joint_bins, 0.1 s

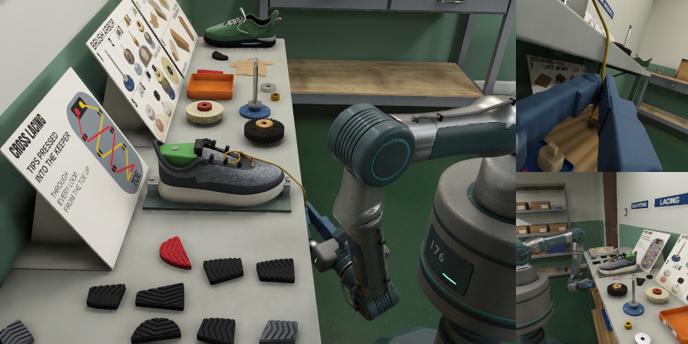R joints -7 76 121 -91 105 18, 411 -198 790, 20 -95 23, -98 -20 0, 4. Torso joints 118. Base. Camera 849 650 1502, -29 -79 -54, -94 34 2

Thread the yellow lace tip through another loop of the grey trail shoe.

122 124 138 135 126 134 11 128 128 128 128
